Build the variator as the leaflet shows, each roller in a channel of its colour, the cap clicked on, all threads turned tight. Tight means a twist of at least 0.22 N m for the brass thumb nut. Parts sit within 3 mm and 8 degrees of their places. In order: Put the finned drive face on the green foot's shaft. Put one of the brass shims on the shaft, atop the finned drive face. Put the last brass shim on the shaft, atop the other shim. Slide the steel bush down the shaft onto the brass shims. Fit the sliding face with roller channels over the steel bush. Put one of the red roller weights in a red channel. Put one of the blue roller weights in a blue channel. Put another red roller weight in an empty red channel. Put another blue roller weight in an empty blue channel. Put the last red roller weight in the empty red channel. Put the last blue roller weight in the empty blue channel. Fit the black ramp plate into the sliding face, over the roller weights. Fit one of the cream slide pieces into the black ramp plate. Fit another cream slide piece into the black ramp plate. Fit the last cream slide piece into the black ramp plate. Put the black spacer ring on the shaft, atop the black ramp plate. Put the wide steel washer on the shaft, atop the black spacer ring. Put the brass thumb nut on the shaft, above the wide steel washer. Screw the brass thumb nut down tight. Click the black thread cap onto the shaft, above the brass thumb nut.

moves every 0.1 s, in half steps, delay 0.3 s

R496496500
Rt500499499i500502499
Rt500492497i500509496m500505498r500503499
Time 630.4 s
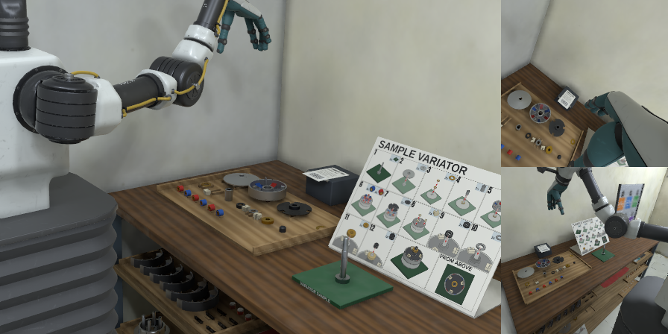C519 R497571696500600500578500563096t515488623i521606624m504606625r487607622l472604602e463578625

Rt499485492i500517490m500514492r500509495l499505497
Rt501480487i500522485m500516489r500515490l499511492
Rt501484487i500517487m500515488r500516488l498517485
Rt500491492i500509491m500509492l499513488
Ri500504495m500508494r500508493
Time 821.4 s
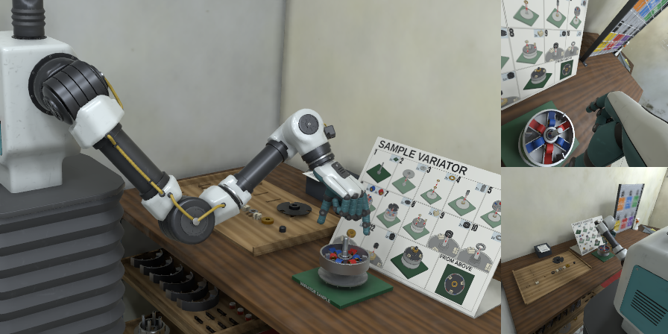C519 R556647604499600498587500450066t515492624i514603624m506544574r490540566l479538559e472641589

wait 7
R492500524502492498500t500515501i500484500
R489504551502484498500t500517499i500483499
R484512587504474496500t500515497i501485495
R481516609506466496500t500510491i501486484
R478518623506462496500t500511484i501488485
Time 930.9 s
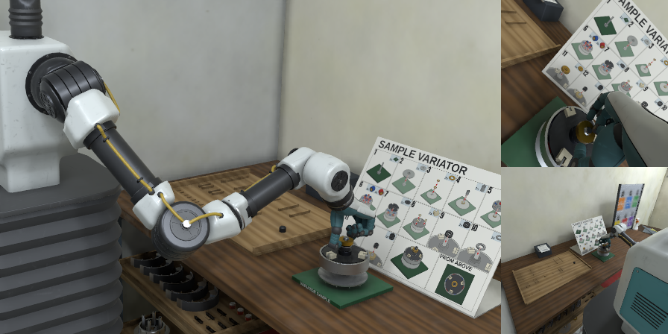C519 R559663609502600501555498584023t517520607i517573607m507543574r490540565l479539559e474632559

R498494504502428500500t499498499i500499499
R496494504502452500500t500502498i501496498m500500499r500500499l500500499
R494496502500476500500t500507498i501493497m500500497r500500497l501500497
R494496498500506500500i501495498
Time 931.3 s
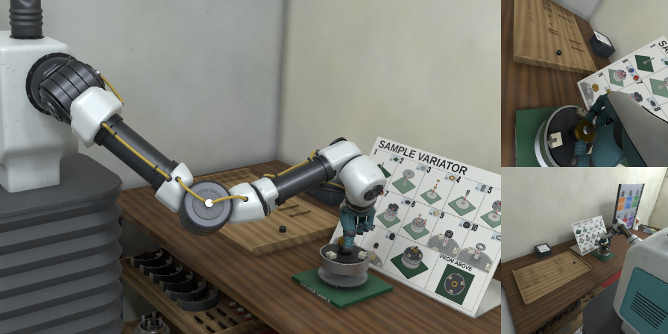C519 R560662609500600503499497600019t517522606i517568608m507543574r490540566l479539560e485624570

R496494500500528500500t500504499i501497499m500500497r500500497l501501497
R496496498498554500500m500500497r500500497l501500497
R496496500498578500500t501504499i500495499m500500497l500500498
R494496500500592500500t501505499i500494498m500500497r500500497l500500498
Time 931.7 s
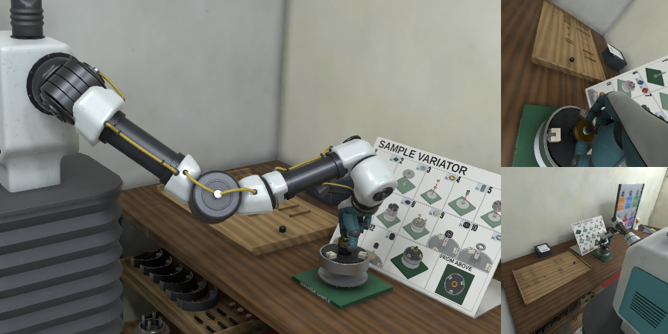C519 R559663609500600503496497600016t516524606i517568607m507543571r490540563l479539557e485623570

R494496500502596500500t501505498i501493497m500500497l500500498
R496496502502596500500t502506498i502492497m500500497r500501497l500501498
R496496502502598498500t502507497m500500497l500501498
R496496502500598498500t502509497i501489496
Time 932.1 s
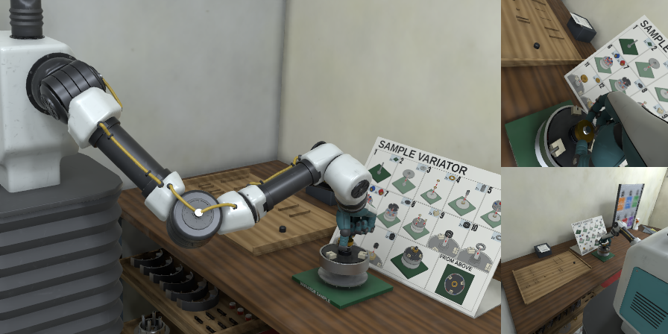C519 R559662609501600502551498586016t516525606i517568608m507544567r491540559l479539554e475631559

R494496502500598498500m500501498r499501499l500501499
R494496504500598500500
R496496504500598500500
R496496504498598500500r500501499l500501499
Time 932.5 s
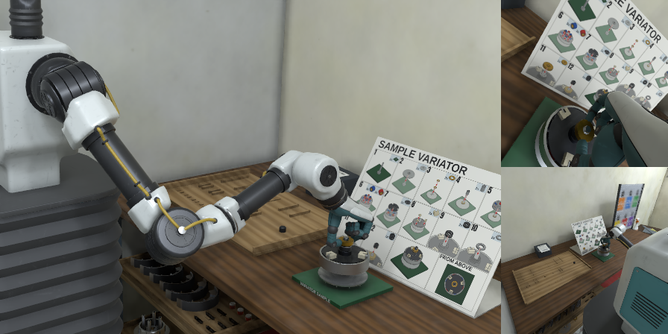C519 R559663608502600502593497537016t516525606i517568607m507544564r490541557l479541552e467640564

R496496504498598500500
R496496504498598500500
R496496504498596502500
R496496504498598502500
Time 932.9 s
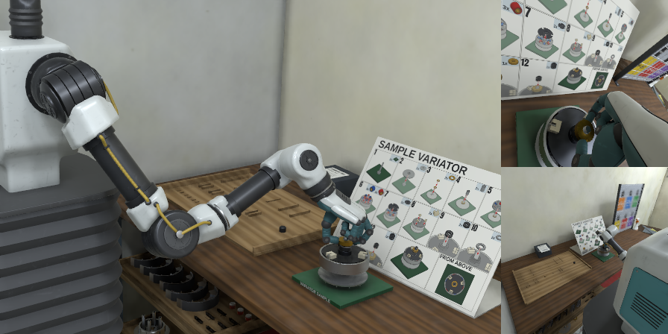C519 R559663608503600501598497480016t516525606i517568608m507545563r490542556l478542551e465645579

R496496504498596502500
R496496506498586500500
R498496504498568500500
R498496504498544500500
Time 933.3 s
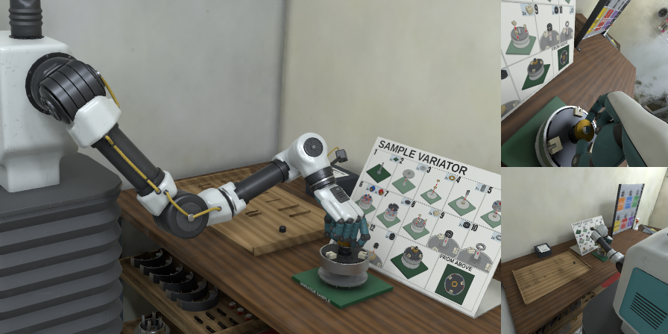C519 R558663608502600499566498425016t516525606i517568607m507545563r490542556l478542551e469642598

hold
R498496502500506502500
hold
hold
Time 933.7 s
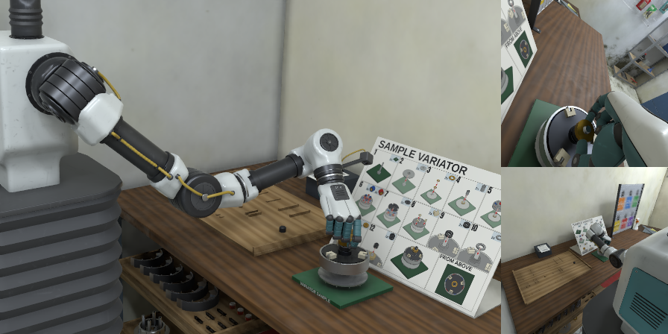C519 R558663609502600498530497405016t516525606i517568607m507545563r490542556l478542551e475633607

R498494502t502506498i501493498r500501500
R498494502500496500500t500502500i500498500r500501500
R498494502500480500500t500499500i500501500r500499500
R498496502500458500500t500496501i500503500r500499500
R498498500500428500500t499495500i499504499
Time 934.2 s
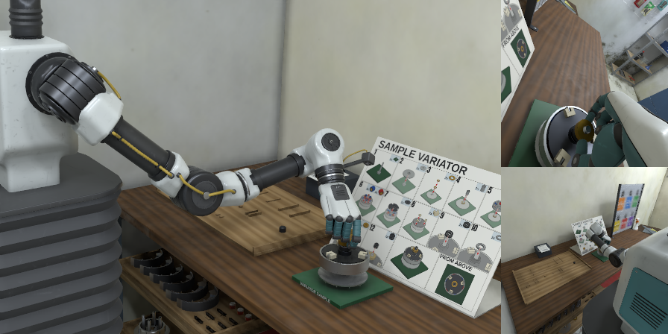C519 R558663609501600498529498404016t516525606i517568608m507545563r490542556l478542551e476633608

R498498498500406500500t499496499
R498496498500394498500m500500501l500500501
R498494498500392498500t501500500i500501500m500499505r500498503l500499501
R500496500500392498500t501500500m500498507r500499506l501498505
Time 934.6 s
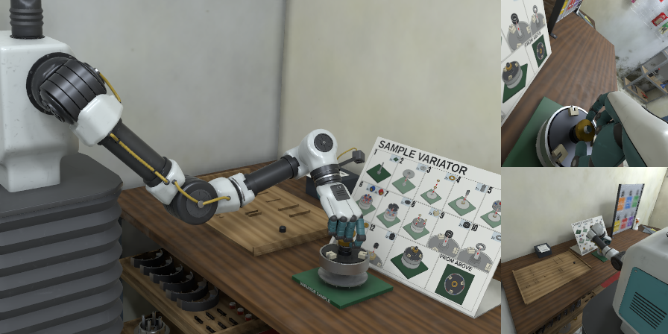C519 R558663609501600499553498416021t516522607i517572608m507545563r490542556l478542551e472638603

R500496500500392498500m500499507r500499505l501497505
R500496502500392500500m500500506l501499505
R500496502502392500500r500500502l500500504
R500496502502392500500r500500502
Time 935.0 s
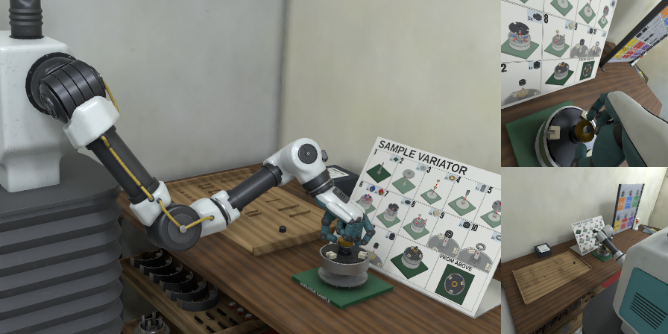C519 R559663608502600499596497473023t516520606i516574608m507543568r490540559l478541553e466645585

R498496502502392500500r500500502l500500502
R498496502502396500500m500500501r500500502
R500494502502400500500t500503500i500497500r500500502
R500494502502402500500t501504500i501495500
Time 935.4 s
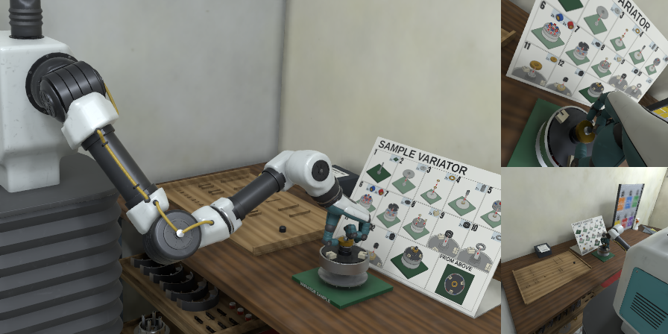C519 R559663609502600500585498553024t516520606i517574608m507543573r490540563l479539559e470637560

R500494502502400502500
R500494502502412502500t501503500i501495500
R498494504502428500500t500503500i499500500
R496496504500454500500t499500499i500498499
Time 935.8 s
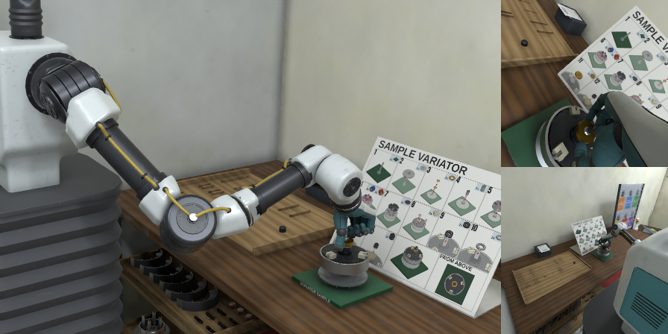C519 R559663609502600502540498592020t516522606i517571608m507543574r490540565l479539559e477630560

R496496502500478500500t499504499i501495498m500500498r500500498l500500498
R496496500500504500500t500507498i502492497m500500497r500500497
R496496500500528500500t500508498i501492497m500500497l501500497
R498496498498554500500t500510497i501491497m500500497r500500497
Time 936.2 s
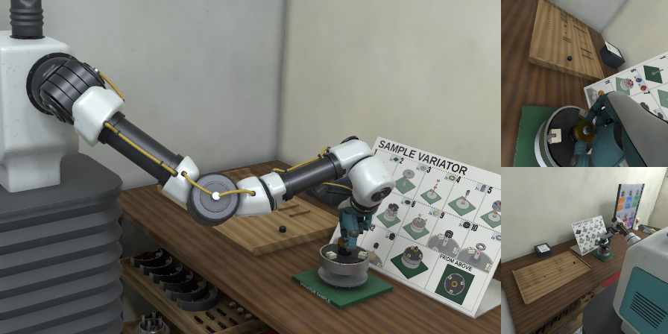C519 R559663610500600503490497599018t517523606i517568607m507543574r490540565l479539559e487622573

R498496498498578500500t501510497m500500497r500500497l501501498
R496496498500592500500m500500497l500500498
R496496500502596500500m500500497r500500497l500500498
R496498500502596500500m500500497l500500498
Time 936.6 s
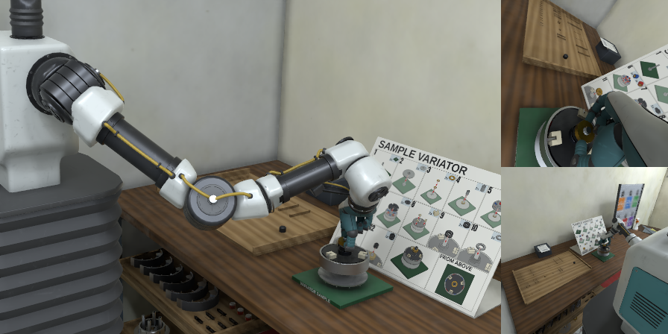C519 R559663609500600503507497600016t517524606i517567607m507543571r490540562l479539556e483625568

R496498500500596500500
R496498502498596500500i502490496m500500497r499501498l500501498
R496498502498596500500
R496498502500598500500
